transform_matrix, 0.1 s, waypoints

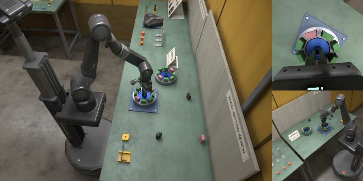R 461 103 943, 0 0 -100, -55 83 0, 12. Base. Camera 508 -703 1949, -8 63 -77, 99 13 0
matrix: -0.835 -0.551 -0.002 0.461 -0.551 0.835 -0.001 0.103 0.002 0.000 -1.000 0.943; gripper: 0.012
base: 0.000 0.000 0.000

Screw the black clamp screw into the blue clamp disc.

matrix: -0.824 -0.567 0.004 0.462 -0.567 0.824 0.003 0.103 -0.004 0.000 -1.000 0.944; gripper: 0.020
